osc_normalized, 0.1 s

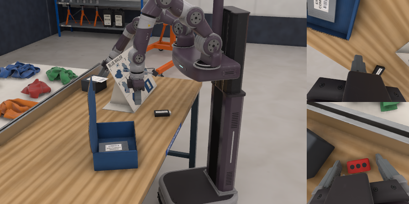R 519 -546 22, 56 2 -83, 4 -100 0, 93. L 407 216 162, 0 -2 -100, 0 -100 2, 0. Base. Camera 667 1672 821, -20 -89 -41, -97 23 -1

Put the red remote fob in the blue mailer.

[0.002, 0.000, -0.001, 0.000, 0.000, 0.000, -0.97, 0.000, 0.000, 0.000, 0.000, 0.000, 0.000, 1.00, 0.000, 0.000, 0.000]
